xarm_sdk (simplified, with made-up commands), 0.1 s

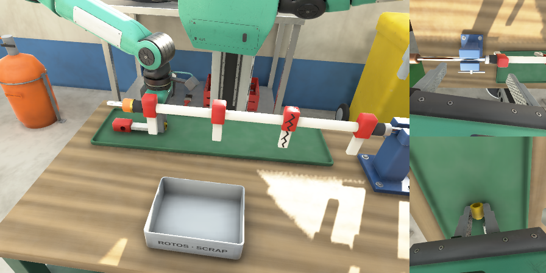R 490 -81 19, 1 0 -100, 99 17 1, 21. L 507 474 264, 0 0 -100, 0 -100 0, 110. Camera 1035 193 454, -76 -21 -62, -29 96 3
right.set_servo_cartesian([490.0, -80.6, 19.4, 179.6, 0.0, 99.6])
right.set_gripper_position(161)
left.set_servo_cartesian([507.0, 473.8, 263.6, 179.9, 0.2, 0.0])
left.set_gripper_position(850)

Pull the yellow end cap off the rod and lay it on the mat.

right.set_servo_cartesian([489.5, -80.2, 19.6, 179.6, 0.0, 99.6])
right.set_gripper_position(254)
left.set_servo_cartesian([506.8, 473.4, 263.9, 180.0, 0.1, 0.0])
